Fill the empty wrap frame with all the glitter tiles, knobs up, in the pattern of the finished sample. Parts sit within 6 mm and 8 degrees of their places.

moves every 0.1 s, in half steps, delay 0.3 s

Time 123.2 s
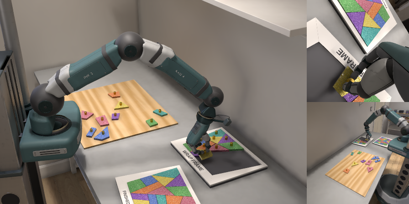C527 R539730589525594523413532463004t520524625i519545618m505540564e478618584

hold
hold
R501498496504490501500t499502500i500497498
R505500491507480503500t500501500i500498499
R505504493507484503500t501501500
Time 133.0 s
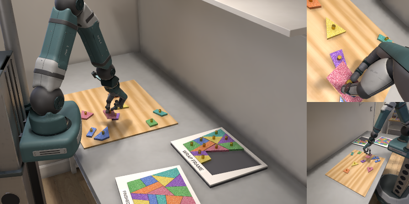C527 R450722665466594497577530556005t520520626i520540614m505540564e426587613

R609500413490506492500
R609500413490506492500
R607500412490504492500
R609500414490504492500
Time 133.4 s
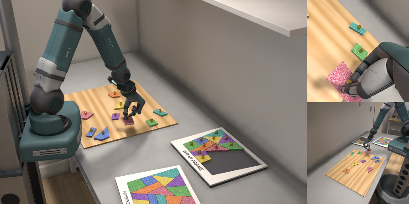C527 R471722649472596494582527550005t520520626i520540614m505540564e435586605

R609500414489502494500
R609500413489500494500
R609500414489498494500
R606500416489496496500
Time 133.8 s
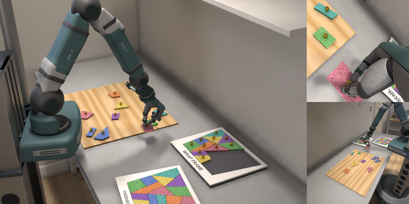C527 R493722632476596489585526545005t520520626i520540614m505540564e443588599

R606502416489494496500
R606502416489492496500
R604500415489492496500
R603500417489490496500
